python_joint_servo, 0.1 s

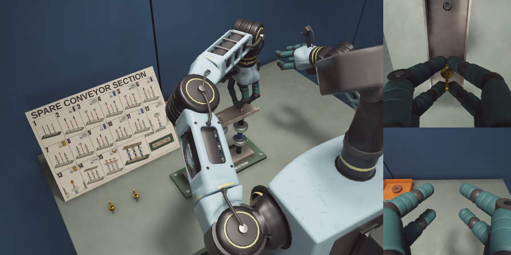R joints 26 33 -3 125 28 -80 108, 584 -278 291, 90 7 -44, 8 -100 -1, 30, tips 19 -23 131, 19 23 131, -19 24 131, -19 -23 131. L joints 114 -4 -105 59 -62 89 64, 499 -62 252, 0 1 -100, 100 7 0, 0, tips 19 7 131, 19 -8 131, -19 -7 131, -19 7 131. Torso joints 724. Base. Camera -211 439 941, 67 -31 -68, -45 -89 -4
right.servo_j([0.449, 0.583, -0.049, 2.178, 0.485, -1.393, 1.890])
right.gripper.move(0.030)
right.move_thumb(0.019, -0.023, 0.131)
right.move_index(0.019, 0.023, 0.131)
right.move_middle(-0.019, 0.024, 0.131)
right.move_ring(-0.019, -0.023, 0.131)
left.servo_j([1.984, -0.076, -1.824, 1.023, -1.078, 1.562, 1.116])
left.gripper.move(0.000)
left.move_thumb(0.019, 0.007, 0.131)
left.move_index(0.019, -0.008, 0.131)
left.move_middle(-0.019, -0.007, 0.131)
left.move_ring(-0.019, 0.007, 0.131)
torso.move(0.724)
base.move(0.000, 0.000, 0.000)

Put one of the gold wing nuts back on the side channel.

right.gripper.move(0.029)
right.move_index(0.019, 0.022, 0.131)
right.move_middle(-0.019, 0.023, 0.131)
left.servo_j([1.981, -0.076, -1.826, 1.028, -1.080, 1.556, 1.120])
left.move_thumb(0.019, -0.003, 0.126)
left.move_index(0.019, 0.008, 0.123)
left.move_middle(-0.019, 0.008, 0.123)
left.move_ring(-0.019, -0.008, 0.123)
